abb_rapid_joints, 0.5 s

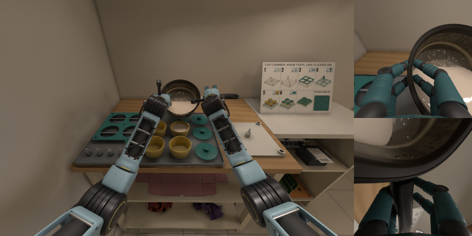R joints 54 0 -20 69 -25 -52 24, 783 -173 579, 96 -20 -21, 24 18 95, 0, tips 19 -7 131, 19 7 131, -19 7 130, -19 -6 131. L joints 51 -8 -21 75 -17 -60 116, 748 71 567, 94 0 -33, 0 -100 0, 0, tips 18 6 130, 19 -6 130, -19 -6 130, -19 7 130. Torso joints 552. Base. Head 0 34. Camera 145 0 870, 82 0 -57, 0 -100 0
T_ROB_R: MoveAbsJ [53.7,-0.4,-20.2,69.1,-24.6,-52.5,24.0], vmax, fine, tool0;
T_ROB_R: g_MoveTo 0.0;
T_ROB_R: Set_thumb [18.6,-6.5,131.2];
T_ROB_R: Set_index [18.6,6.6,130.6];
T_ROB_R: Set_middle [-18.6,6.7,130.4];
T_ROB_R: Set_ring [-18.6,-6.4,130.6];
T_ROB_L: MoveAbsJ [51.0,-8.1,-21.0,75.0,-16.9,-59.7,116.4], vmax, fine, tool0;
T_ROB_L: g_MoveTo 0.0;
T_ROB_L: Set_thumb [18.4,6.4,130.4];
T_ROB_L: Set_index [18.6,-6.1,130.5];
T_ROB_L: Set_middle [-18.6,-5.6,130.4];
T_ROB_L: Set_ring [-18.6,6.6,130.5];
Set_torso [552.5];
Set_base [0.0,0.0,0.0];
Set_head [0.1,34.3];

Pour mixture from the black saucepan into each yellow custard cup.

T_ROB_R: MoveAbsJ [54.4,-2.5,-21.0,67.7,-26.7,-53.3,25.7], vmax, fine, tool0;
T_ROB_R: Set_thumb [18.6,-2.6,129.7];
T_ROB_R: Set_index [18.6,2.7,129.1];
T_ROB_R: Set_middle [-18.6,3.5,128.6];
T_ROB_R: Set_ring [-18.6,-3.3,128.6];
T_ROB_L: MoveAbsJ [49.8,-6.3,-19.9,77.5,-15.0,-59.9,114.5], vmax, fine, tool0;
T_ROB_L: Set_thumb [18.7,-14.7,118.4];
T_ROB_L: Set_index [18.6,29.6,101.2];
T_ROB_L: Set_middle [-18.6,30.5,99.6];
T_ROB_L: Set_ring [-18.6,-30.0,99.7];
